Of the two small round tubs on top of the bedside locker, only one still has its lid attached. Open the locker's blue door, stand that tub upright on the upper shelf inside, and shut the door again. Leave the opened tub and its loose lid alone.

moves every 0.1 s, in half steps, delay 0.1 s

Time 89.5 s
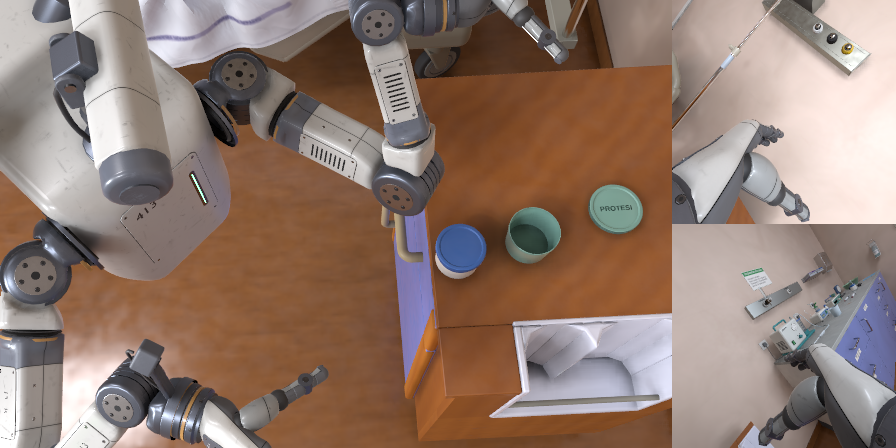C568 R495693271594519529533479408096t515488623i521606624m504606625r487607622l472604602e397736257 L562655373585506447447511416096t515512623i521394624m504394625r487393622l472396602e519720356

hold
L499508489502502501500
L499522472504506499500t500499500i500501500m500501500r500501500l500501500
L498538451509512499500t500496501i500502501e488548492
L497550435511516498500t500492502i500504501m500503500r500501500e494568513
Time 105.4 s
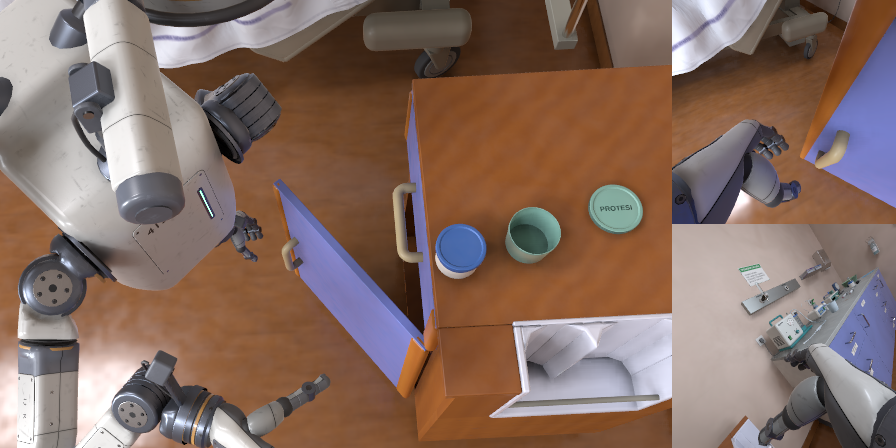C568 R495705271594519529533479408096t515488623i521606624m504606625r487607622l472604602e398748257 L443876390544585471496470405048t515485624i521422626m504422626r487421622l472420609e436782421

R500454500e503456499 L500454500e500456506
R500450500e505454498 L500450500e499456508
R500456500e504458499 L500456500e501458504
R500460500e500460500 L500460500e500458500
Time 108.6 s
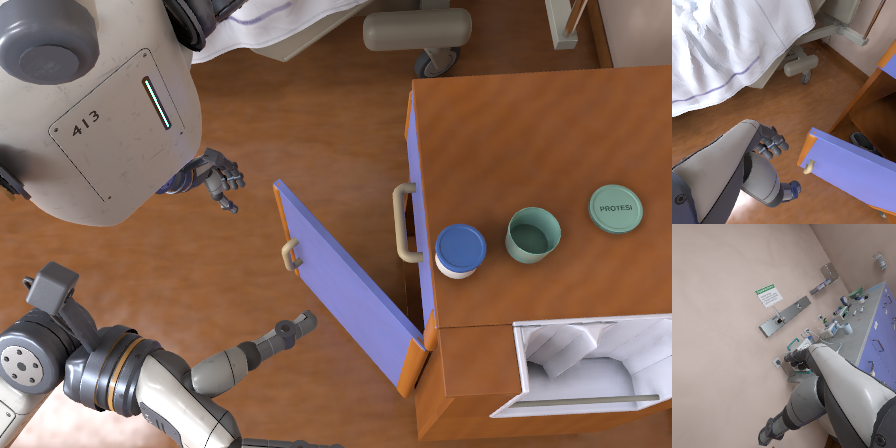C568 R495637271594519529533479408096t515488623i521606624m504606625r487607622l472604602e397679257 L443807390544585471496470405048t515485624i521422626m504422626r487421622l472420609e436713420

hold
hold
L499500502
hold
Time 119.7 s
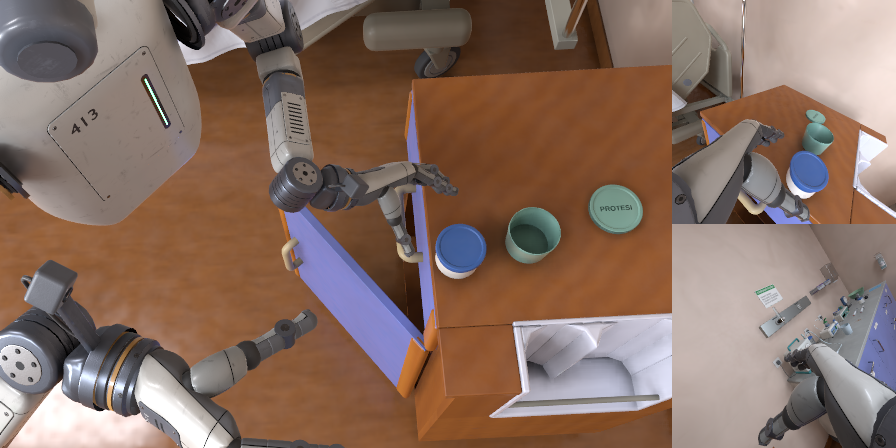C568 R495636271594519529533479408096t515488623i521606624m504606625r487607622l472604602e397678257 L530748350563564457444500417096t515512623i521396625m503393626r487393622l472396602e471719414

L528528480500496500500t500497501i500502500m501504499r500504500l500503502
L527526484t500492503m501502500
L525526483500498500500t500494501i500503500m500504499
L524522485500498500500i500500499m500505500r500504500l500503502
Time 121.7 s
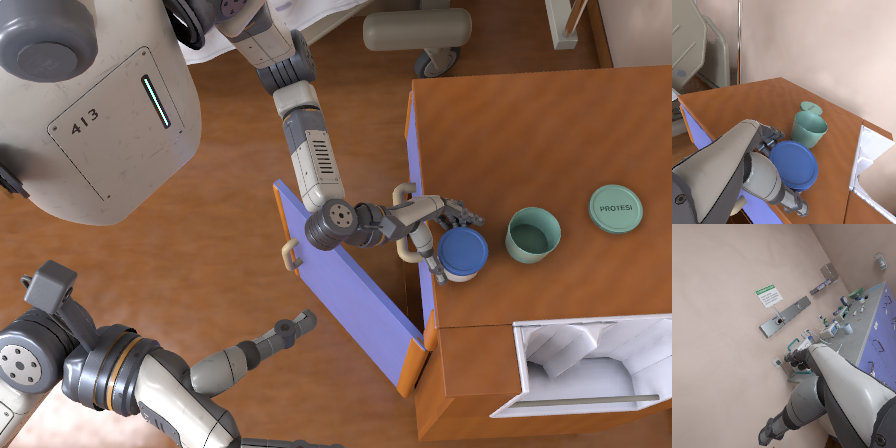C568 R495636271594519529533479408096t515488623i521606624m504606625r487607622l472604602e397678257 L540757343565564459447500415086t515508624i521397625m504417625r488416622l473419609e475721405

Lt500494502i500503501m500501500r500494500l500490500
Lt500486503i500507502m500502500r500493500
Lt500481502i500509502m500504499
Lt500486502m500506499
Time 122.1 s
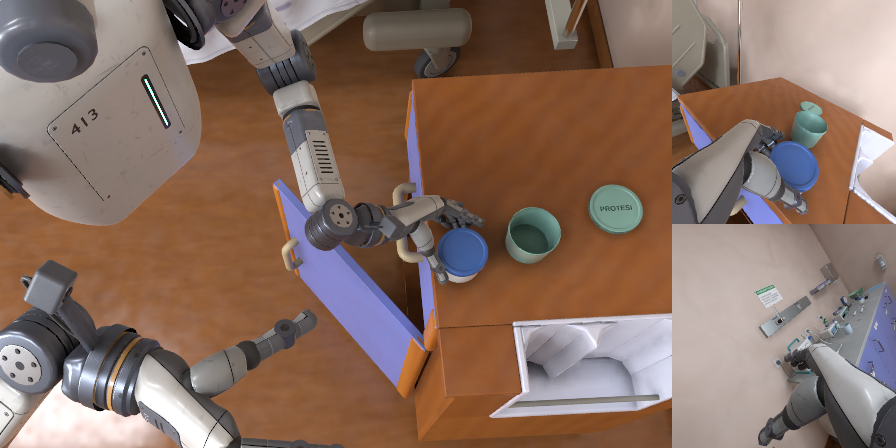C568 R495636271594519529533479408096t515488623i521606624m504606625r487607622l472604602e397678257 L540757343565564459447500415079t515503626i521400626m504418626r487414622l472412610e475721405

Lt500492500m500508498
Li500501500m500510498l500501500
Lr500501500
Lt500494500i500502500l500501500
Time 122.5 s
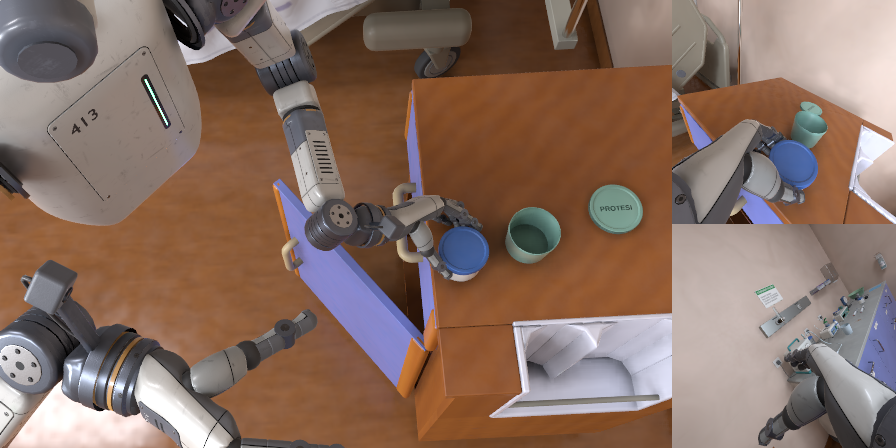C568 R495636271594519529533479408096t515488623i521606624m504606625r487607622l472604602e397678257 L540757343565564459447500415068t515496626i521407627m504418625r487412622l473411609e475721405

Lt500492500m500508499r500502500l500501500
L498496499
L495476502500498500500i500501500m500509499r500502500l500501500
L490454505500496500500t499492500l500501500
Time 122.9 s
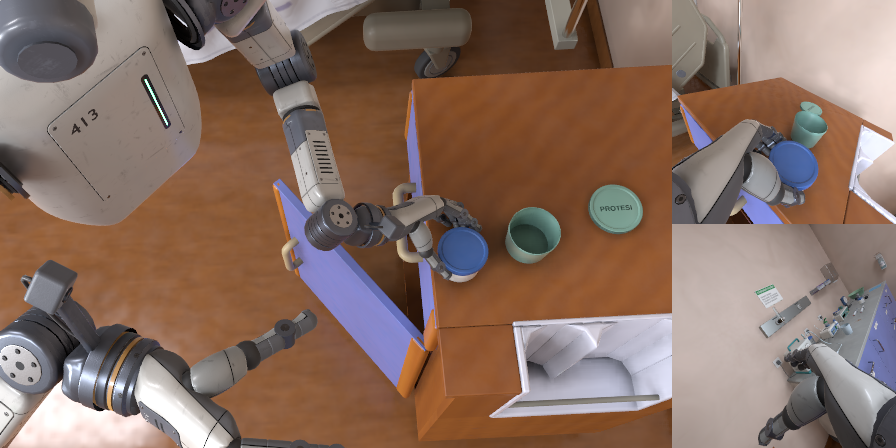C568 R495636271594519529533479408096t515488623i521606624m504606625r487607622l472604602e397678257 L539757343565564459447500415067t515496626i521409627m504419625r488414622l473413609e475721405

L479442506i500501500
L462446506t500490500i500501500r500501500l500501500
L434476507500506500500m501509498e479498524
L412510510500510500500i500501500r500501500l500501500e467494535
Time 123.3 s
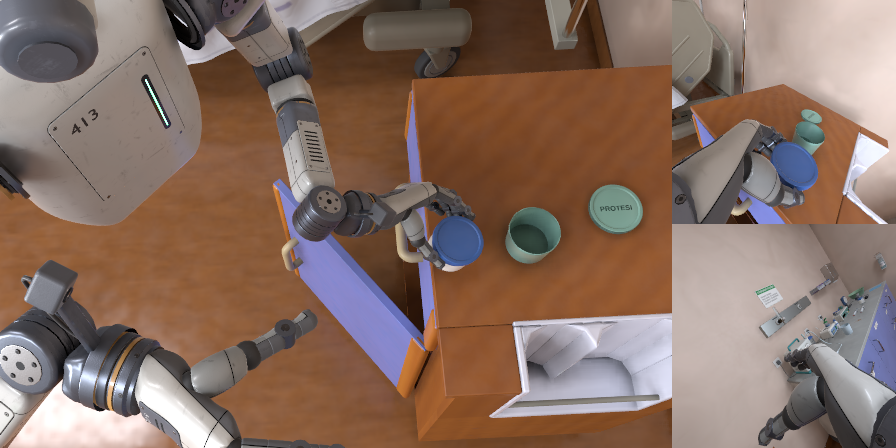C568 R495636271594519529533479408096t515488623i521606624m504606625r487607622l472604602e397678257 L535746344566564460448500414066t515496626i521410627m503420626r488415622l473414609e473722407

L404532514500512500500m501510498r500501500
L403542518500514500500
L409550526500516500500i500501500
L418552535500518500500
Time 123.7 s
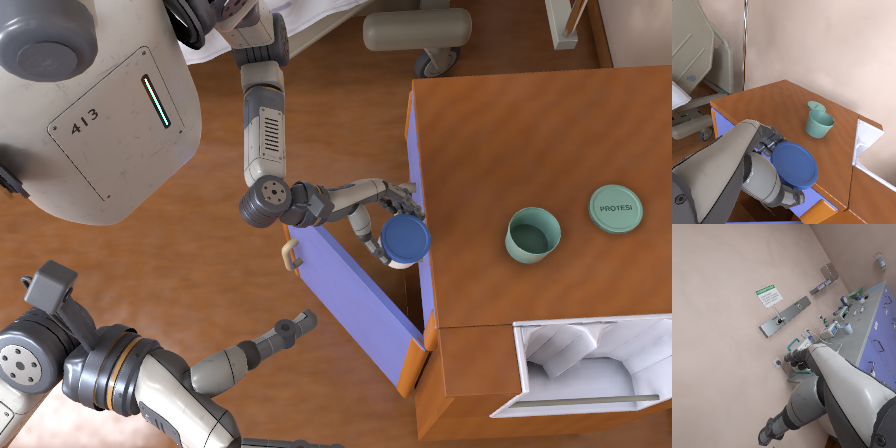C568 R495636271594519529533479408096t515488623i521606624m504606625r487607622l472604602e397678257 L514752347562564455441500419066t515496625i521411627m504420626r488416622l473415609e464720415

L426556549500518500500e487472557
L431558559500520500500e497466558
L447558569500522500500e507462555
L459556577500522500500e512460551
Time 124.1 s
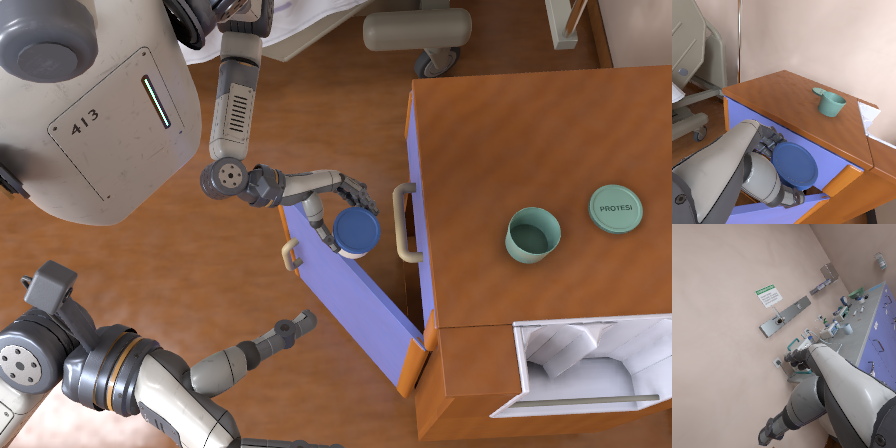C568 R495636271594519529533479408096t515488623i521606624m504606625r487607622l472604602e397678257 L497764357555564447430500428065t515496625i521411627m504420626r488417622l473415609e460714427

L472554588500520500500e522460548
L485550592500520500500
L503544596500518500500
L518538595499516502500
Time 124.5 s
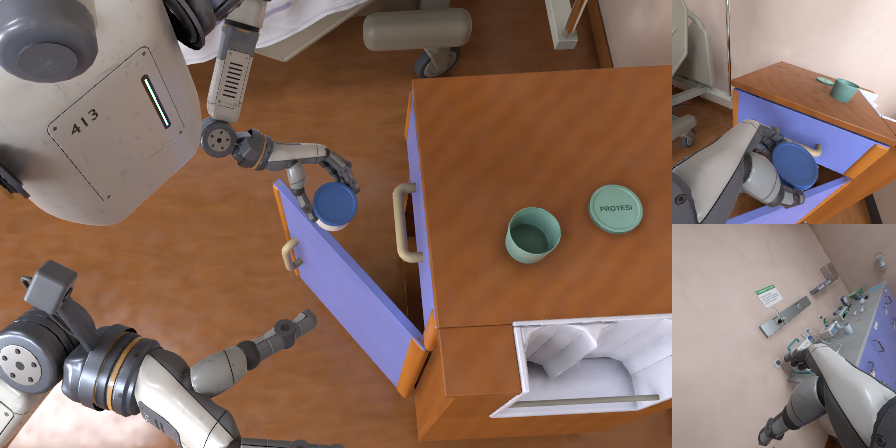C568 R495636271594519529533479408096t515488623i521606624m504606625r487607622l472604602e397678257 L490776375546564438419501441065t515496625i521411627m504420626r488417622l473415609e465705437

L533534589499512502500
L542528582500510500500
L546520564502506501500
L545516547501502503500
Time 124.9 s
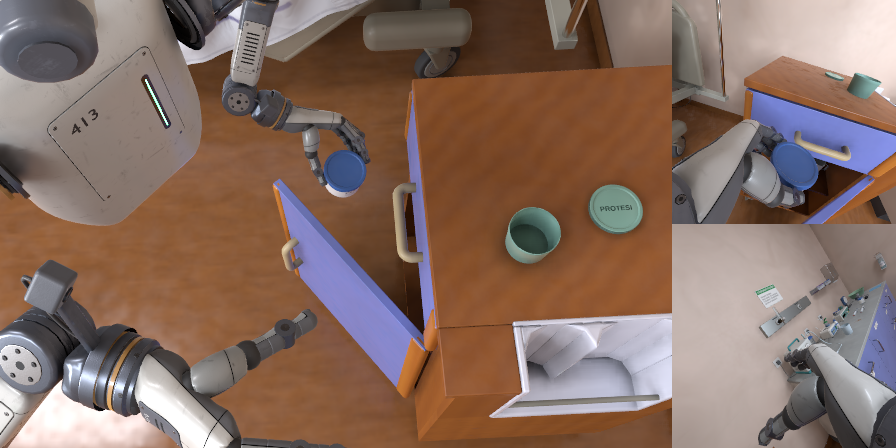C568 R495636271594519529533479408096t515488623i521606624m504606625r487607622l472604602e397678257 L496783394539564433414500450065t515496625i521411627m504420626r488417622l473415609e472698442

L538510530
L528506518
L514502507
L506500502
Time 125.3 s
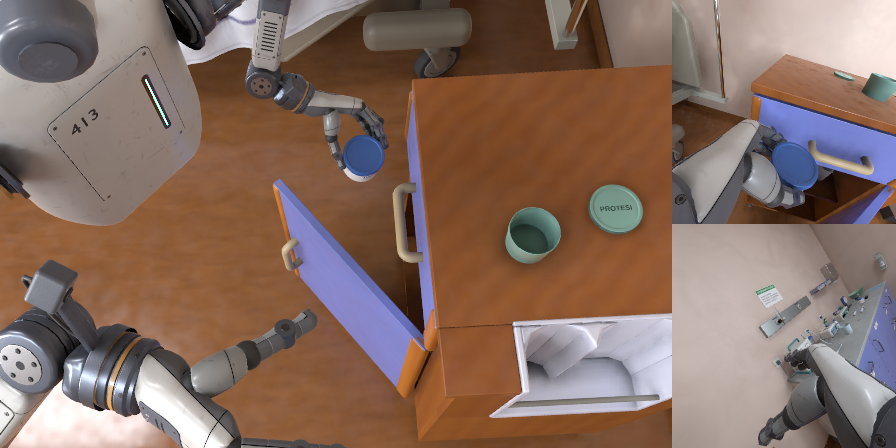C568 R495636271594519529533479408096t515488623i521606624m504606625r487607622l472604602e397678257 L504786402537564433413499451065t515496625i521411627m504420626r488417622l473415609e475696443

hold
Lt499490500r500501500
hold
R500504500 L498504499e505506498
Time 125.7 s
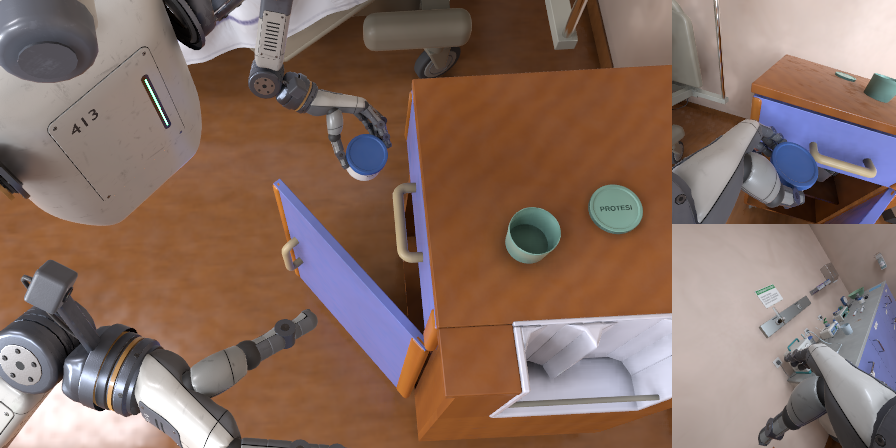C568 R495636271594519529533479408096t515488623i521606624m504606625r487607622l472604602e397678257 L505786402538564433413499450065t515496625i521411627m504420626r488417622l473415609e476696443

R500512500e500512500 L498512499e505512498
R500522500e500522500 L502520501e503520499
R500528500e500530500 L500528500e500528500
R500536500e500536500 L500534500e500536500
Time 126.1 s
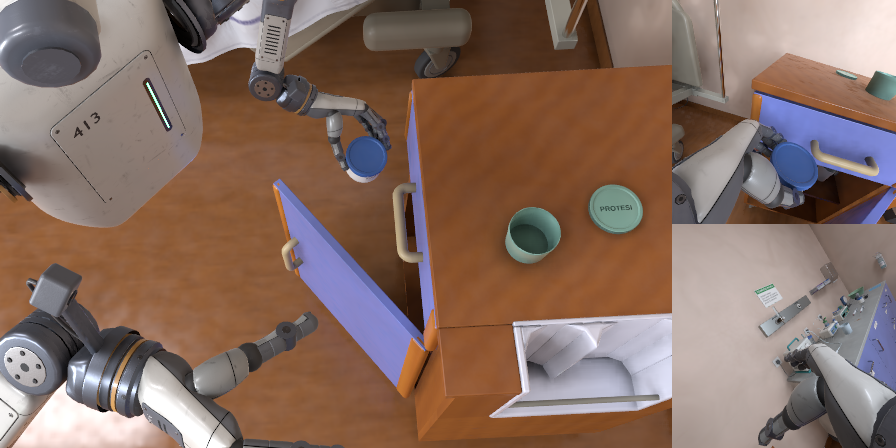C568 R495640271594519529533479408096t515488623i521606624m504606625r487607622l472604602e397683257 L505790402538564433413499450065t514496625i521411627m504420626r488417622l473415609e476701442

R500544500e497542501 L500542500e498542499
R498550499e495546502 L500550500e495548496
R498548499e496546501 L500548500e497546497
R500542500e500542500 L499542502e500542500
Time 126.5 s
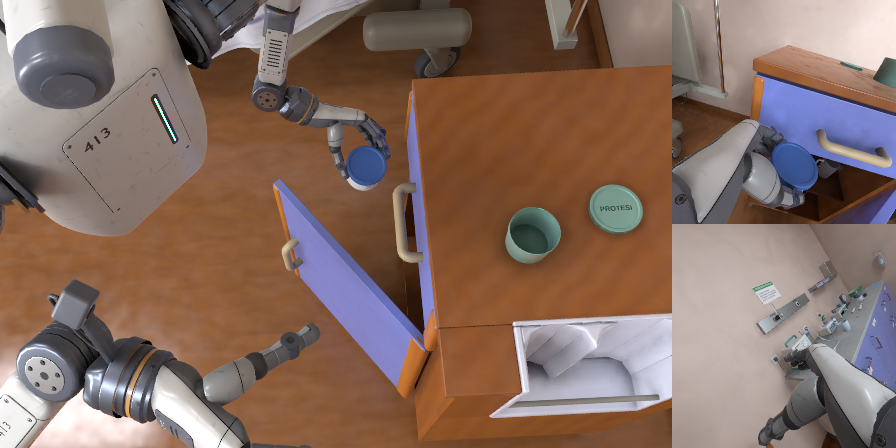C568 R495648271594519529533479408096t515488623i521606624m504606625r487607622l472604602e397690257 L505799402538564433413499450065t514496625i521411627m504420626r488417622l473415609e475708442

R500542500e502542501 L499540502e502540501
R500540500e500540500 L500538500e500540500
R500538500e500538500 L500536500e501538503
R500540500e501540498 L500538500e501540503
